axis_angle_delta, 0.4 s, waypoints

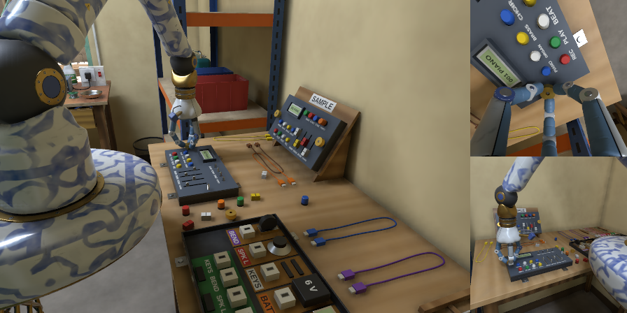R 351 400 47, 0 0 -100, -44 90 0, 18, tips 0 -18 145, 13 9 144, -14 10 144. Base. Camera 200 -479 426, 30 85 -43, 95 -32 1

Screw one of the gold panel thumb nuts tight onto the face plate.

position: 0.3 -0.1 -0.1; rotation: 0.00 0.00 -1.00 53.8; gripper: 0.3; thumb: 0.0 1.3 -0.6; index: -1.6 -1.0 -1.0; middle: 1.4 -1.3 -0.9
base: 0.0 0.0 0.0
